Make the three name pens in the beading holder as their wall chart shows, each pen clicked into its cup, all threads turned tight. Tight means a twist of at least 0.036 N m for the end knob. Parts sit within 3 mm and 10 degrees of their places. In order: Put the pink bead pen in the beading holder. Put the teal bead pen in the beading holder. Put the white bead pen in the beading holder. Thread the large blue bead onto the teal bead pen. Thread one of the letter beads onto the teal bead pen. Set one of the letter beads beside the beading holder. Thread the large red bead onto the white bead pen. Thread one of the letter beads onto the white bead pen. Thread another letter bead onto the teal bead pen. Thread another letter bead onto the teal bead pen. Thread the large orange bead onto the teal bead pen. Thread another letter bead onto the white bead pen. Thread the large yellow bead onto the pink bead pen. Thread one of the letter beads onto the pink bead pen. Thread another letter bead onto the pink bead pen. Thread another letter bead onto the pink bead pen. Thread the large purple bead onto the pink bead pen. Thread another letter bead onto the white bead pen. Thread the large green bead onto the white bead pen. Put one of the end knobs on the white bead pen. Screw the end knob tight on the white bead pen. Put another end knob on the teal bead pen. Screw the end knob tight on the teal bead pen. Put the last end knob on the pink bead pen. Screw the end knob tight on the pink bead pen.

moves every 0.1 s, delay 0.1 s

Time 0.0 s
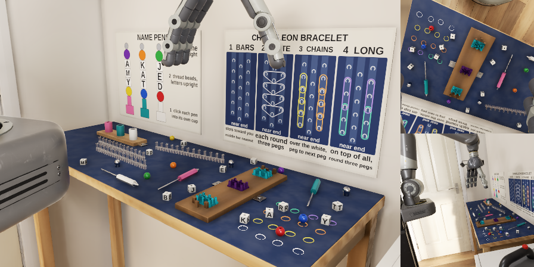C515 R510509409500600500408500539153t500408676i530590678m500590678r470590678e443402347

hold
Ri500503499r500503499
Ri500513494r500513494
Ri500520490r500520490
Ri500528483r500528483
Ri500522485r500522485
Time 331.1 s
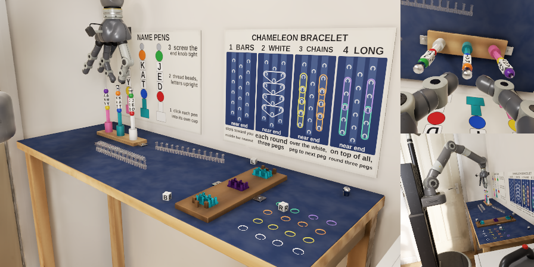C515 R434532544500600500416500554022t500477676i530624657m500521678r470624657e406423458

R499509500500463500500
R500513500500477500500
R501513500
R500510499500499500500
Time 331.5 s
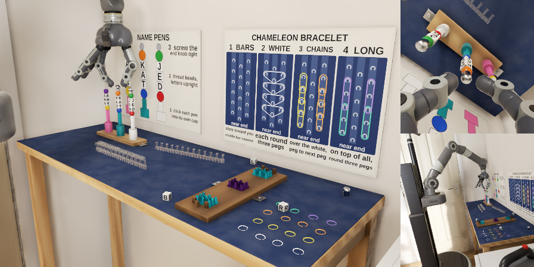C515 R434536544500600500400500510022t500477676i530624657m500521678r470624657e409424458

hold
hold
hold
Rt500502500m500499500
R501501501t500506500m500495500
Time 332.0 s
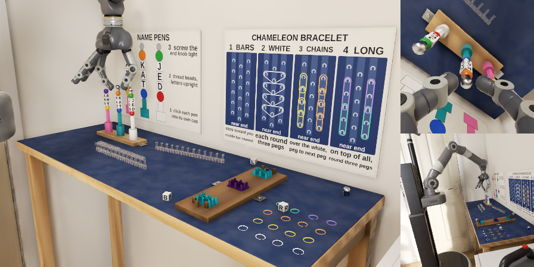C515 R433538544500600500400500510022t500477676i530624657m500521678r470624657e410425458

R501502501
R500502500t500506500m500495500
Rt500503500m500495500
Rt500503499m500497499
R500500500500502500500t500506497i500498502m500492496r500496504
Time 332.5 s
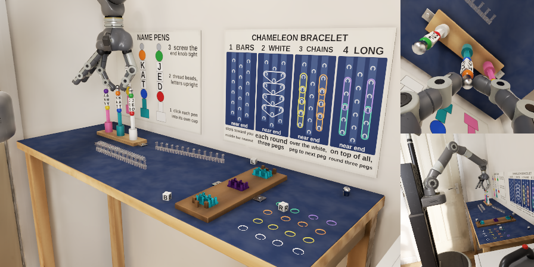C515 R434539544500600500400500510012t500482677i530624657m500517679r470624657e410425459

R500500500500513500500t500510496i500493506m500487494r500493506
R500500500500525500500t500510496i500492506m500486494r500493506
R500500501500538500500t500510496i500492507m500486494r500492506
R500500501500548500500i500492506r500492506
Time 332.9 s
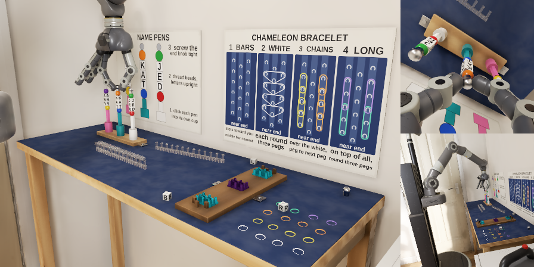C515 R434539544500600500404500529010t500483676i530619662m500516678r470619662e409425459

R500499500500552500500i500492505r500492506
R500499500500553500500i500492505r500492505e483501505
R500499500500553500500i500492505r500492505
R500499501500552500500i500492505r500493504
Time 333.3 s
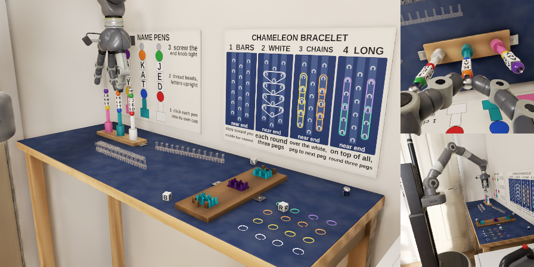C515 R434539544500600500453500588010t500483676i530609669m500516678r470610669e403426461

R501500500500552500500i500492505r500492504
R501499500500552499500
R500499500500553499500r500494503
R501500500500553500500r500494503
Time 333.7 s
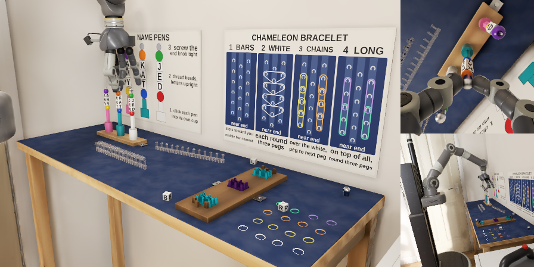C515 R434539544500600500532500595010t500483676i530600674m500516678r470600674e396427464

R501499500500552500500e483505507
R501499500500552500500
R501499500500553500500
R501499499500553500500
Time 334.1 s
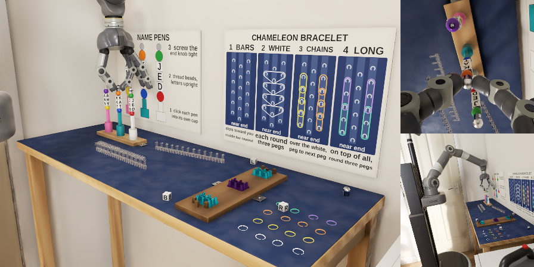C515 R434539544500600499591500542010t500483676i530599675m500516678r470595676e389429466

R501500499500552500500
R500499499500552499500e480510507
R500499499500553499500
R500499499500553500500
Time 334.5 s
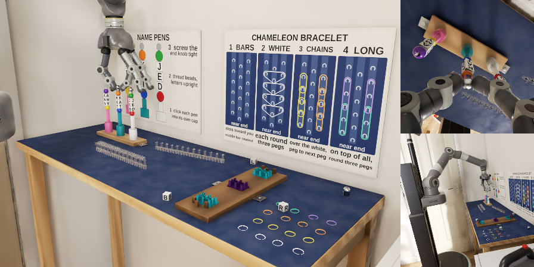C515 R434539544500600500593500462010t500483676i530599675m500516678r470595676e381433469

R501499499500552500500
R500499499500552500500
R500499499500552500500
R500499499500552500500e480519510
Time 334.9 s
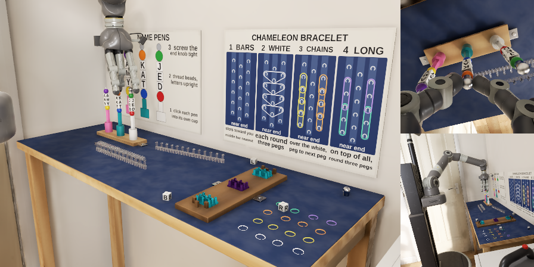C515 R434539544500600500536500407010t500483676i530599675m500516678r470595676e373438473

R500499499500553500500
R499499499500553500500
R500499499499552500500
R500499500499550500500
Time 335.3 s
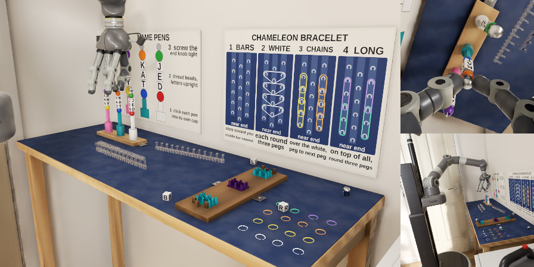C515 R434539544500600501456500410010t500483676i530599675m500516678r470595676e365447477

R499499500500542500500
R499499499500531500500
R500499499500517500500
R500499500
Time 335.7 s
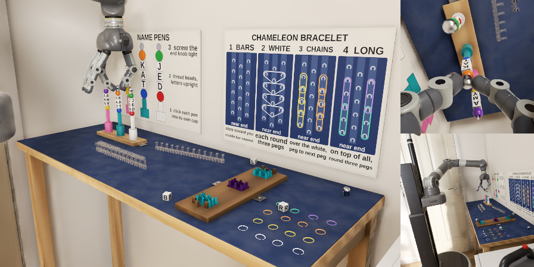C515 R434539544500600500411500455010t500483676i530599675m500516678r470595676e360455480

hold
hold
R500500500t500505498m500493498
Rt500499500m500499500
Rt500498500m500501500
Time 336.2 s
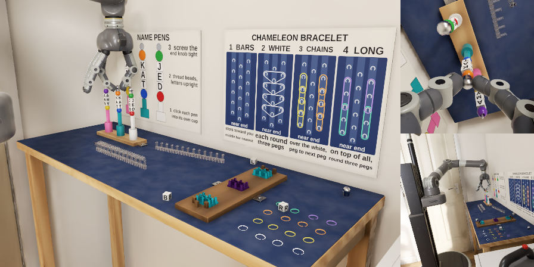C515 R434539544500600500409500459010t500482676i530599675m500516678r470595676e360456480

R500498499500498500500t500497500m500503500
R500492499500487500500t500497500m500504500
R500487500500475500500t500497500
R500486500500462500500t500497500i500505497r500505497
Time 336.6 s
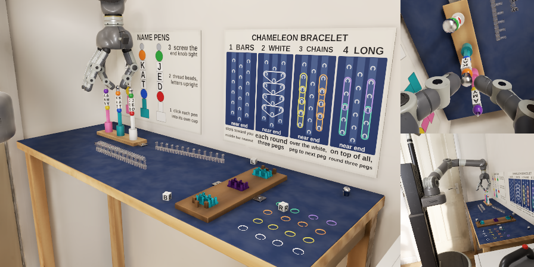C515 R434537544500600500415500447017t500479676i530599675m500519678r470595676e360454479

R500489499500452500500i500514491r500517491
R501493500500448500500i500515491m500501500r500520488
R501497500500447500500i500515490r500516490
R501499500500447500500i500513490r500514490
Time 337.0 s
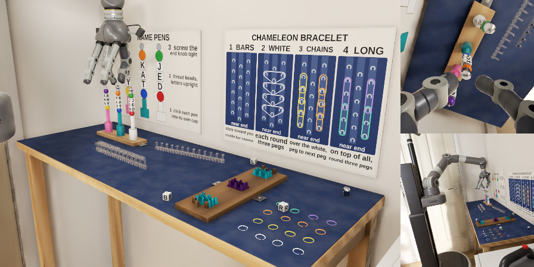C515 R434533544500600500473500404021t500477676i530613667m500521678r470611667e367443475

R500499500500448500500i500508493r500511492
R500499500500448500500i500505495
R500500500500447500500i500505496r500503497e515487492
R498500497500448500500i500503497r500502498
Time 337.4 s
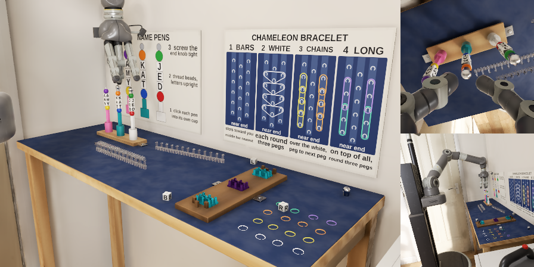C515 R434533544500600499552499415022t500477676i530619662m500521678r470623659e375435470

R495500494500448501500r500503497
R494499493500448501500i500505496r500504496
R494499494500448500500i500503497
R495500496500448500500r500504496
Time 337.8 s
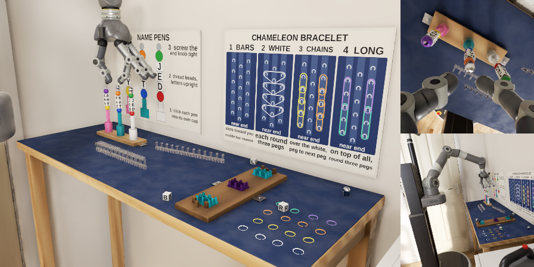C515 R432533542500600499598500479022t500477676i530620661m500521678r470622660e381428465

R498499498500447500500i500505496
R500499499500447500500i500503497
R500500499500448501500e513495494
R499500500500448501500i500505496
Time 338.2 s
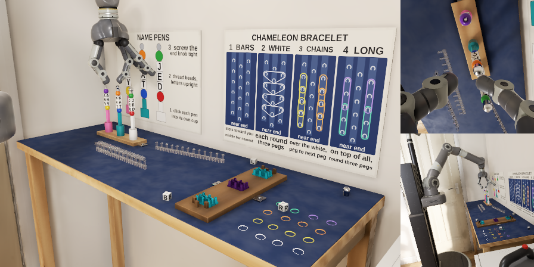C515 R431533541501600500582500558022t500477676i530620661m500521678r470622660e388424461

R499500500500448500500i500505496
R500499500500448500500
R501499500500448500500i500504497
R503500503500449500500
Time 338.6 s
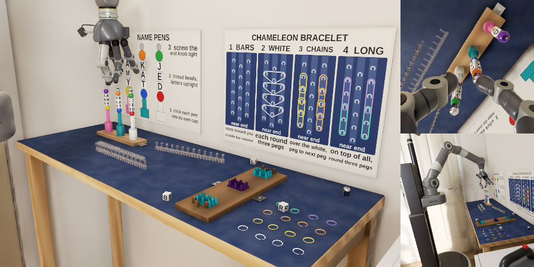C515 R431533541500600500514500599022t500477676i530623658m500521678r470622660e394422458

R505500506500450500500
R507500507500450500500
R507500507500450500500e513505503
R505500504500449500500
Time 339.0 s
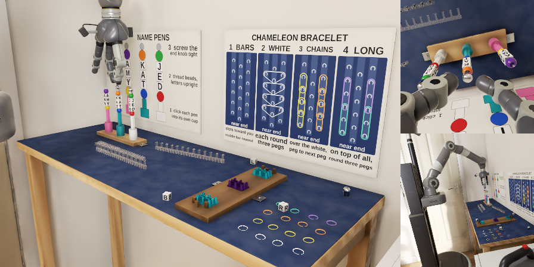C515 R433533543500600500440500580022t500477676i530624658m500521678r470622660e402423458

R501500501500449500500
R500504500500456500500
R500510500500467500500
R500513500500481500500
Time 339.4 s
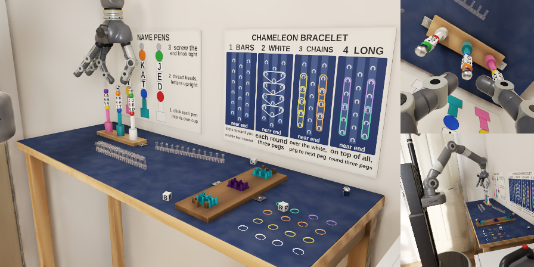C515 R434534544500600500402500521022t500477676i530624658m500521678r470622660e407424458

R500513500500493500500
R500509499
hold
hold
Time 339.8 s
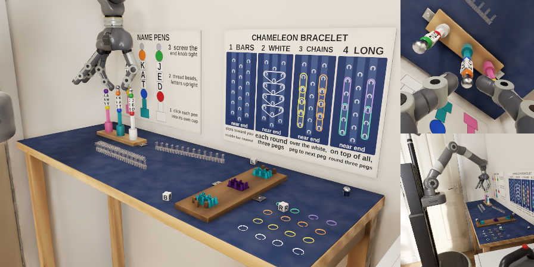C515 R434539544500600500400500509022t500477676i530624658m500521678r470622660e409425459

hold
R499501500t500503500m500497500r500503497
R499502500t500506500m500495500
Rm500495500
